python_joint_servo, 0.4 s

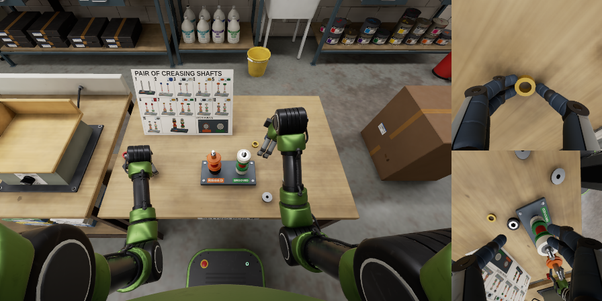R joints -7 8 121 -6 -93 -152, 524 -152 206, -1 22 -98, -94 32 8, 66, tips 0 -42 145, 12 41 146, -12 41 146. L joints 13 1 97 -16 -60 -155, 519 349 17, 1 0 -100, 82 57 1, 29, tips 0 23 145, 12 -23 146, -12 -23 146. Torso joints 706. Base. Head 0 58. Camera 102 0 857, 52 0 -85, 0 -100 0
right.servo_j([-0.115, 0.140, 2.116, -0.111, -1.616, -2.658])
right.gripper.move(0.066)
right.move_thumb(0.000, -0.042, 0.145)
right.move_index(0.012, 0.041, 0.146)
right.move_middle(-0.012, 0.041, 0.146)
left.servo_j([0.225, 0.015, 1.684, -0.284, -1.047, -2.697])
left.gripper.move(0.029)
left.move_thumb(0.000, 0.023, 0.145)
left.move_index(0.012, -0.023, 0.146)
left.move_middle(-0.012, -0.023, 0.146)
torso.move(0.706)
base.move(0.000, 0.000, 0.000)
head.move(-0.001, 1.019)

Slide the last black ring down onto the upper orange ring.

right.servo_j([-0.176, 0.239, 1.906, -0.384, -1.663, -2.412])
left.servo_j([0.225, 0.014, 1.684, -0.284, -1.044, -2.697])
left.gripper.move(0.010)
left.move_thumb(0.000, 0.012, 0.142)
left.move_index(0.012, -0.013, 0.143)
left.move_middle(-0.012, -0.015, 0.144)
